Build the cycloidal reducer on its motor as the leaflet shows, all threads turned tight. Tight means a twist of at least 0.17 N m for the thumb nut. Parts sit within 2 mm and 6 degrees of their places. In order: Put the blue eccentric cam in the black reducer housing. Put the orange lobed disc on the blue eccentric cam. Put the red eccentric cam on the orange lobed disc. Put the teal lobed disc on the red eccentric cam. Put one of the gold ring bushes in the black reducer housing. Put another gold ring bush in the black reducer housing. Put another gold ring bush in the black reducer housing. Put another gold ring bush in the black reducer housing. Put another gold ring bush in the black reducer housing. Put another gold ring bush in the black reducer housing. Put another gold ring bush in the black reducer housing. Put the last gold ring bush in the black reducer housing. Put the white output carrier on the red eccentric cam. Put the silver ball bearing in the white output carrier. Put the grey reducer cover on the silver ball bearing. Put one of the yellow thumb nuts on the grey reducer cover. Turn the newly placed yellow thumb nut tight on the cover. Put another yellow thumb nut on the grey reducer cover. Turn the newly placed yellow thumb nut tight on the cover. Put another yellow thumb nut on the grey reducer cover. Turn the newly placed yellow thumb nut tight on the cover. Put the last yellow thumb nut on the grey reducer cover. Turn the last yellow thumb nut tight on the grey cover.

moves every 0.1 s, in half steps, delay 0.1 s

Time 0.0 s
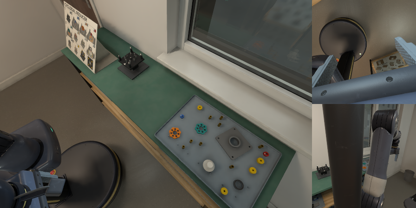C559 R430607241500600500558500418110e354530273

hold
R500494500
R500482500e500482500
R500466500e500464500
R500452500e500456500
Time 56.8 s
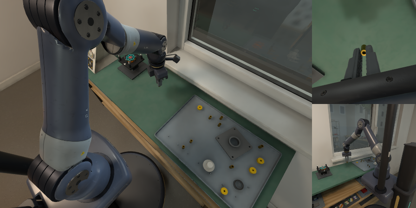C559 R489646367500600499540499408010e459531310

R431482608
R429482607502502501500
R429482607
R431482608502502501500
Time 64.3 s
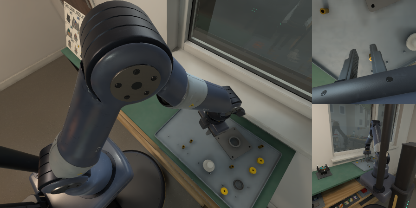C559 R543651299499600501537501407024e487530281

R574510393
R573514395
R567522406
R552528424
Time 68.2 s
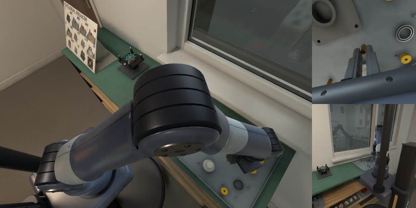C559 R560657276500600500537500407010e499539269

R425480601500502500500
R424482600500502500500
R424482600502504501500
R425484601
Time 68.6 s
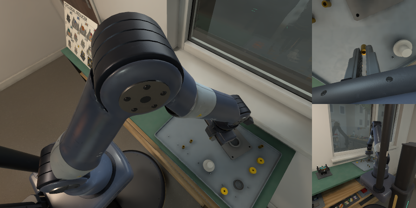C559 R544652298500600499535499406010e488531280

R426484600502502501500
R425484601500502500500
R425482601500502500500
R424482600502502501500
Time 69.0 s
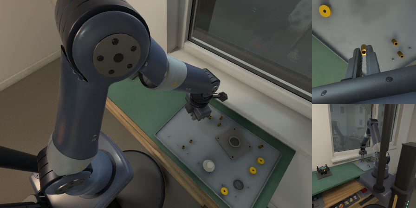C559 R527648320500600499533499406010e478527290

R424484600502504501500
R426484600
R427482603502502501500
R426482600502502501500
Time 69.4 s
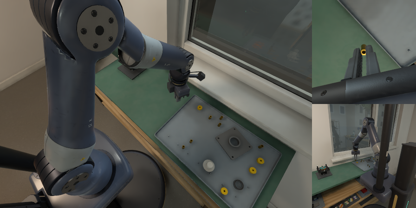C559 R511645342500600499531499405010e469526299

R425482601502504501500
R426484600
R426484600502502501500
R425482601
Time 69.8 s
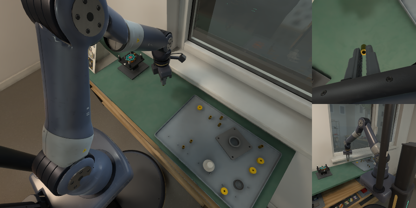C559 R495641365500600499529499404010e461528309

R426482600500504500500
R428482601
R427484598502502501500
R427484598503502499500
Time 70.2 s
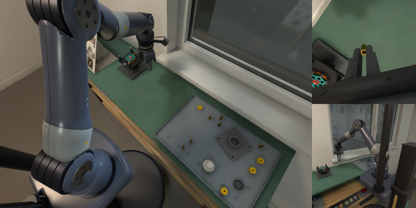C559 R478638387500600499527499404010e453534320

R426482600503504499500
R426482600
R427486598502502501500
R429490597
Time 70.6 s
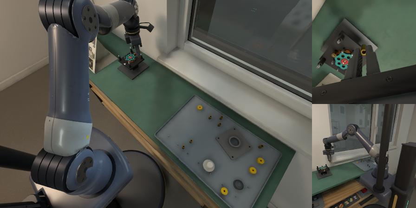C559 R462634410501600500525500403010e446544332

R439502582502502501500
R455512561
R477518533
R490518510
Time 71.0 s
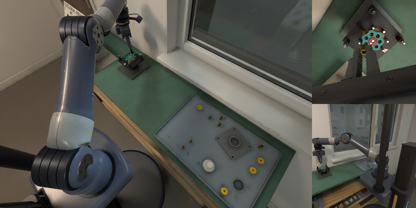C559 R449635428500600499524499403010e440563344

R497512501
R501508498
R501504498
hold
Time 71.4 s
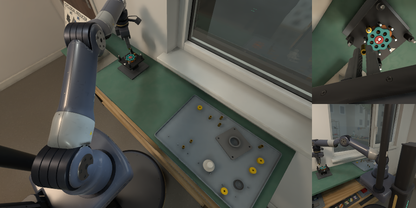C559 R447639429500600500524500403010e439567346

hold
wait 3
R502496494
hold
hold
